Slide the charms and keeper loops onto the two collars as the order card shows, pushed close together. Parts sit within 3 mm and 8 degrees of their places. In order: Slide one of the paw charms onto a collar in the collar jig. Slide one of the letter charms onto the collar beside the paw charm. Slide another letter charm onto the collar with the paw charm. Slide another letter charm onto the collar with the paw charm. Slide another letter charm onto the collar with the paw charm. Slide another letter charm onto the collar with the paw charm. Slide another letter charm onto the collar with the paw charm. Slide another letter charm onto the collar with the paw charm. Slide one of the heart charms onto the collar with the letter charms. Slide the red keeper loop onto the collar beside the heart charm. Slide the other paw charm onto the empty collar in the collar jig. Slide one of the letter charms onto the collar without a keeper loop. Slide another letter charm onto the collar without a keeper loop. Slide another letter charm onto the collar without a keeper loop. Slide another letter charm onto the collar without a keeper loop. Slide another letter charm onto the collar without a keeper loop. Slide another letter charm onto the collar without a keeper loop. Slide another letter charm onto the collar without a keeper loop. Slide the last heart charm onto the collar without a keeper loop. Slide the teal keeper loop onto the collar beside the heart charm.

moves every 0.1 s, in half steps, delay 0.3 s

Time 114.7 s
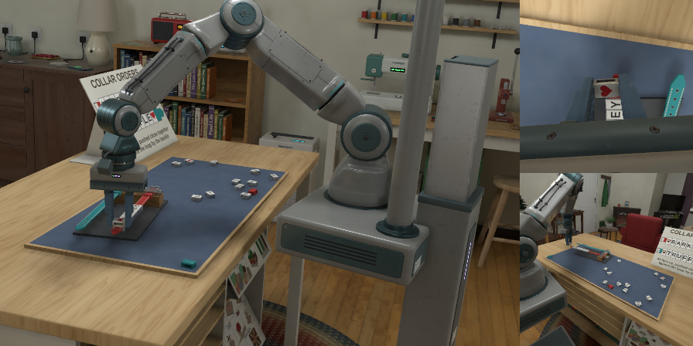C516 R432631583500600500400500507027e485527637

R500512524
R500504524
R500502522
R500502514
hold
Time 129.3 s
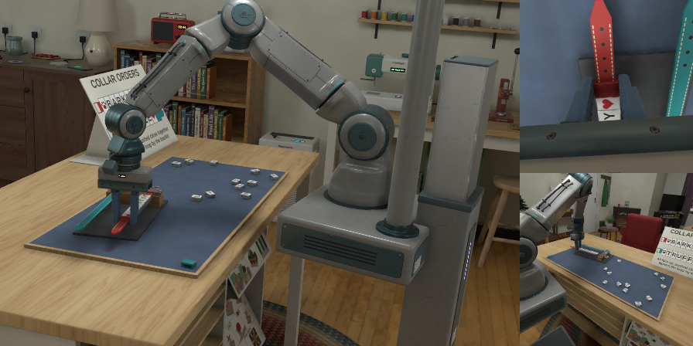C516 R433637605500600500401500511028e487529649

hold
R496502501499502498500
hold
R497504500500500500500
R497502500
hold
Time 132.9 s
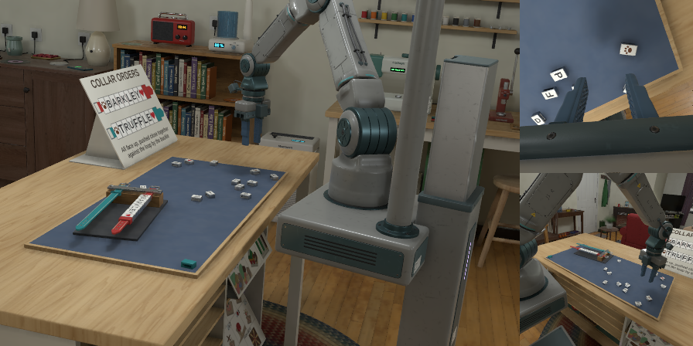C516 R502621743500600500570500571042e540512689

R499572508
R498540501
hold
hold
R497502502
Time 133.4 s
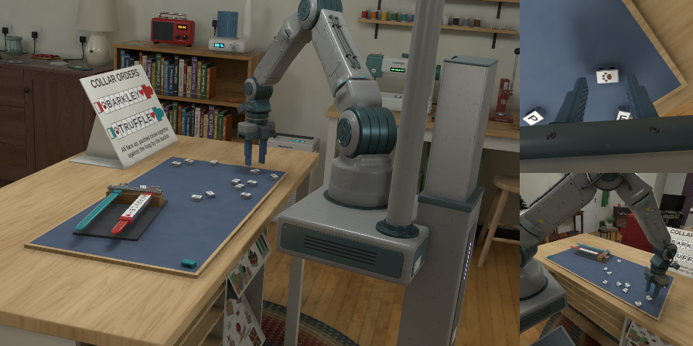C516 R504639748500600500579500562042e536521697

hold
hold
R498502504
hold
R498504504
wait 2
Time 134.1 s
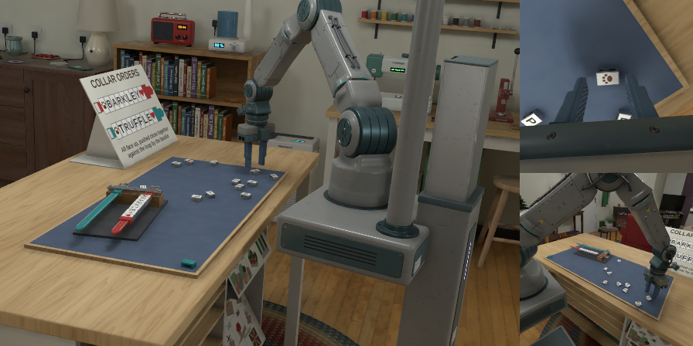C516 R504639748500600500579500562042e536522697

hold
R497514502500502500500
R497524502500504500500
R498532504500504500500
R498530504
R498524501
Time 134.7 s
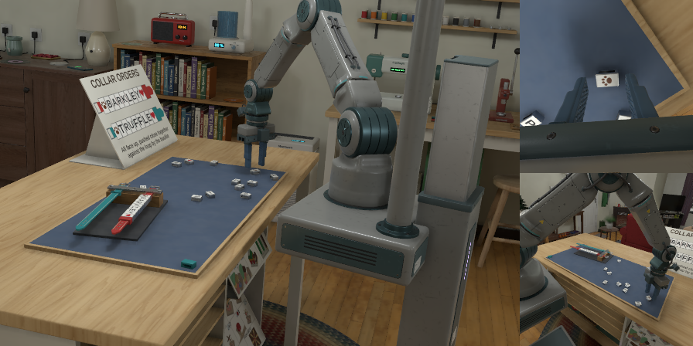C516 R504641748500600500579500561042e535523698

R497516502
R497510502
hold
hold
R497506502500500500478
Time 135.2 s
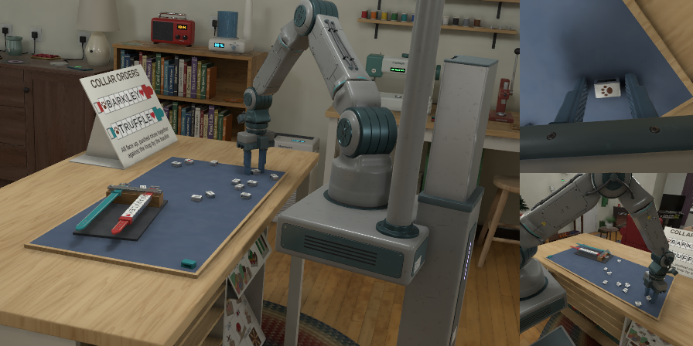C516 R504646748500600500580500560042e534526700

hold
hold
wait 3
R498470497500500500490
R491436484500498500500
R472422453500488500500
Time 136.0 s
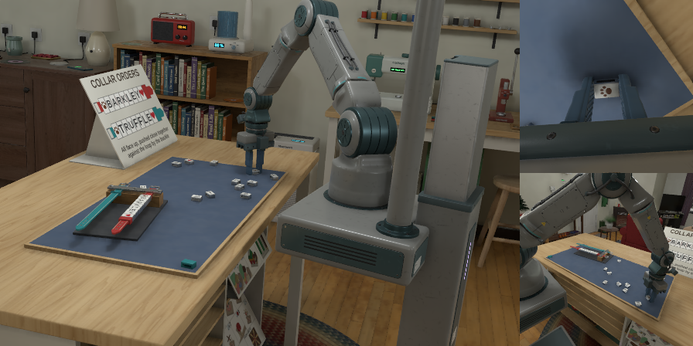C516 R504646748500600500580500560027e534526700

R453438423499478498500
R439464399499466498500
R433482386499456498500e506442435
R431496380500450500500
R429500381498446501500
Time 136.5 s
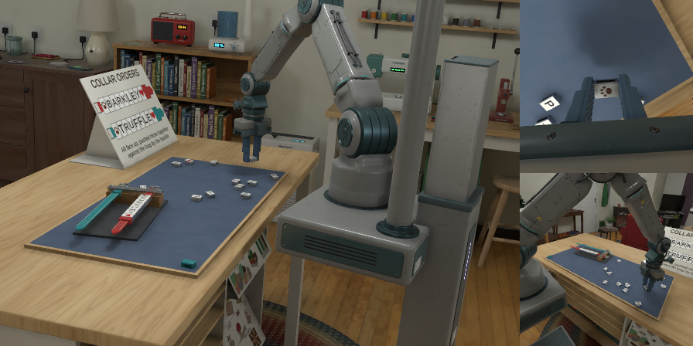C516 R499633739500600500575500566027e535516691

R430504378497446500500
R430502378499446498500
R428504380500446500500
R428502380498446501500
R429502381498448501500
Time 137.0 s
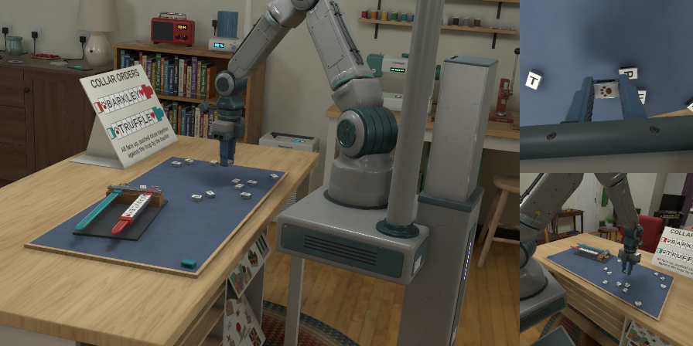C516 R482630709500600500541500591027e529509679

R428502380500448500500
R428504380500448500500
R428504380497446500500e479492459
R428502380497446500500e478496462
R428502380500446500500e473500458
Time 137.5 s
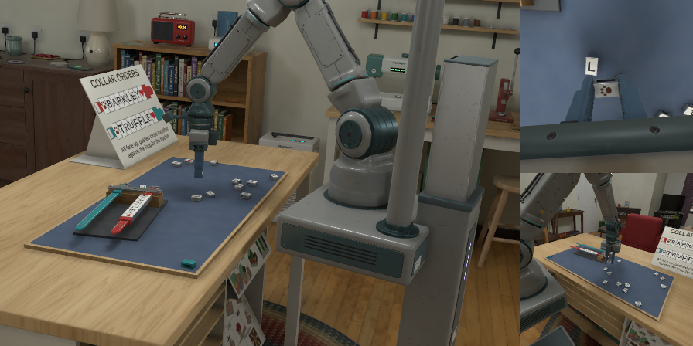C516 R465630678500600500495500600027e519508669

R427502378500446500500
R427504378498446501500
R428504380498448501500
R430502378500448500500
R428502377500446500500
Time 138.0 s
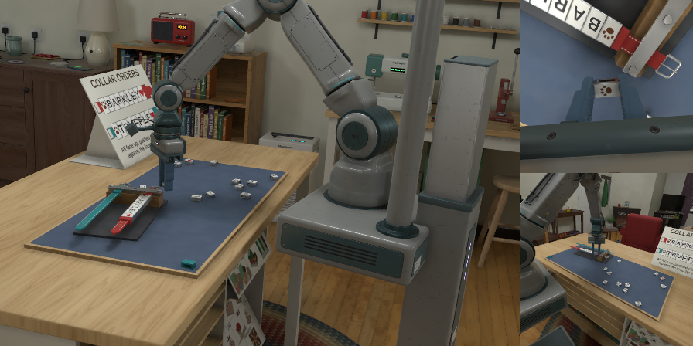C516 R445630644500600500446500584027e503515660

R428502377500446500500
R427502378500446500500
R427502378498448501500
R427504378498450501500
R431506380498454501500
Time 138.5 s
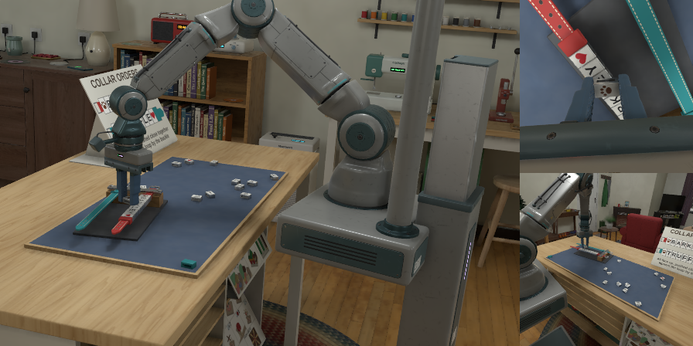C516 R428630613501600500414500551027e488527648

R436518391501466502500
R447532410501478502500
R468538454e486526463
R485534493498496501500e500500497
R497520519
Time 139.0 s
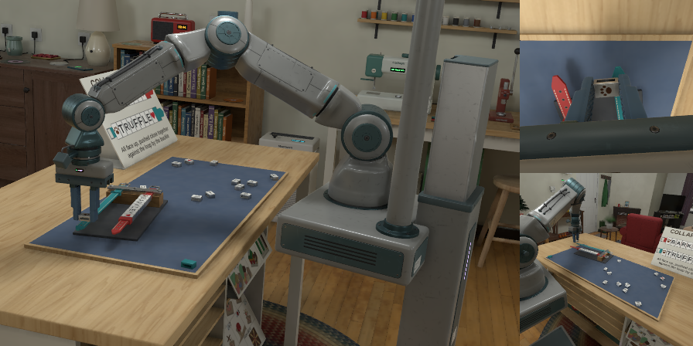C516 R413631587500600500401500517027e477541633

R500510522
R500504522
R499504523
R499502516
hold
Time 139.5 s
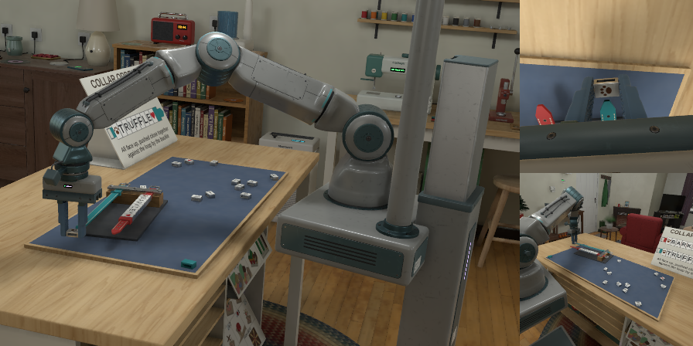C516 R410637583500600500401500512027e474547630

hold
hold
hold
hold
R494502499
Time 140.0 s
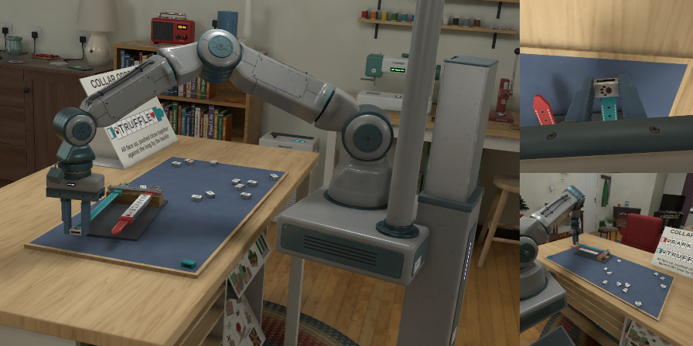C516 R410637586500600500401500512027e475546632

R493502497
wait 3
R498504514
R501504529
R503502549
R501504558
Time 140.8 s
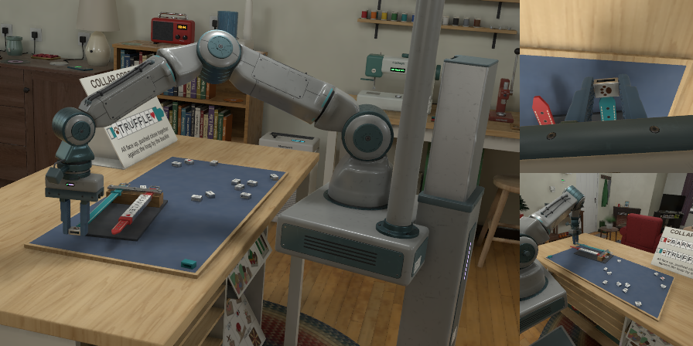C516 R410637586500600500401500512027e474547632

R500504549
R499504530500500497511
R498504514
R496504505500500500500
hold
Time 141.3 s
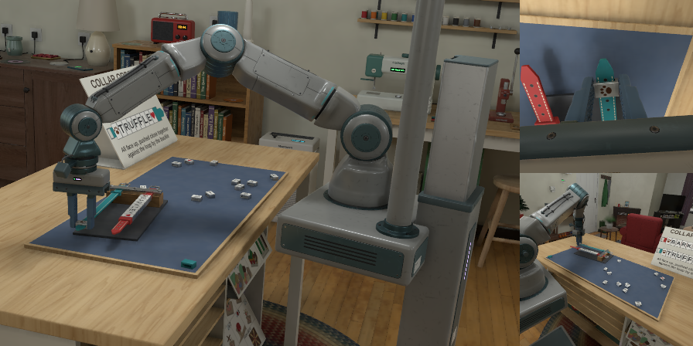C516 R411637597500600500401500512027e476543640

hold
hold
R497458502500506500500
R497416507500514500500
R505404518500532500500
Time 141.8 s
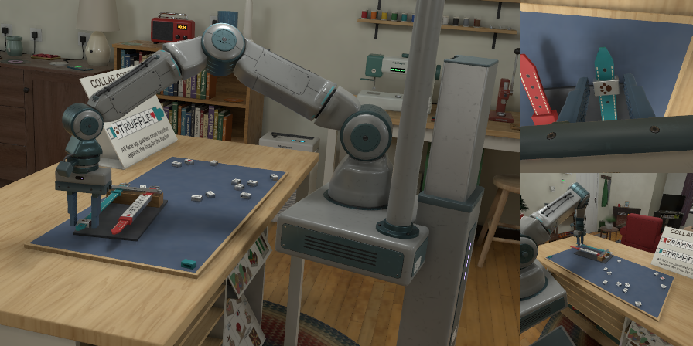C516 R411637598500600500401500512038e477543640

R516434530500550500504
R531466551500572500500e557416521
R546488570500590500500
R557500585500604500500
R558504586500608500500
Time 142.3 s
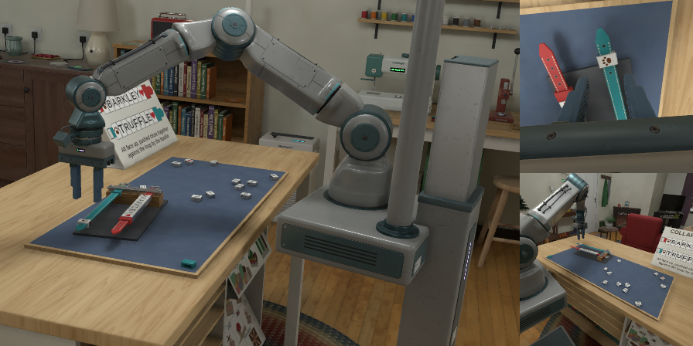C516 R413621601500600500405500532042e482533641

R560502585500610500500
R559502588500612500500
R559502588500612500500
R561502587500612500500
R561502587500610500500
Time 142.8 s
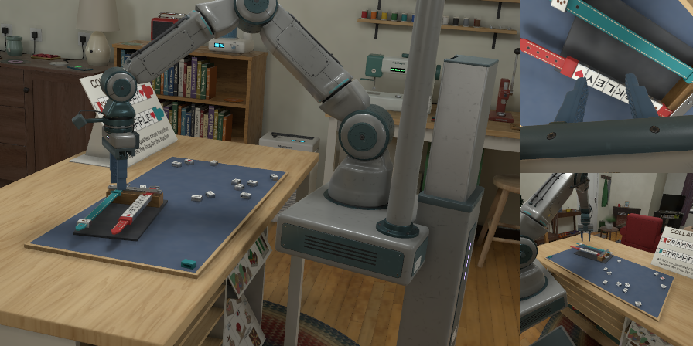C516 R428620620500600500463500593042e495518647

R561502587500610500500
R561502587500610500500
R561502587500612500500e565456496
R560502585500610500500
R558504586500610500500
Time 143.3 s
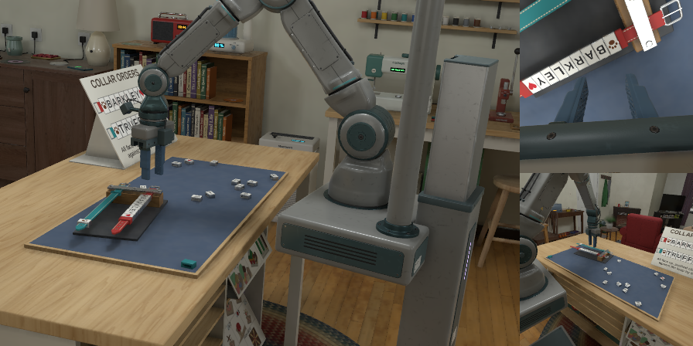C516 R444620642500600500556500583042e507507647

R558504586500610500500
R560506585500610500500
R560516585500610500500
R557530582502610499500
R548556572502604499500
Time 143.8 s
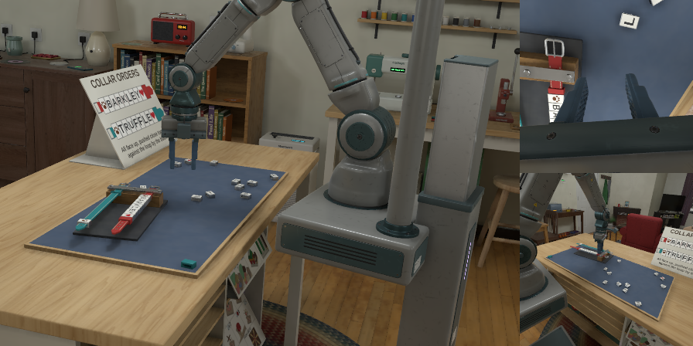C516 R460620664500600500600500500042e516502649

R538576559500590500500
R523584540500562500500
R510576522502532499500
R500548507502512499500
hold
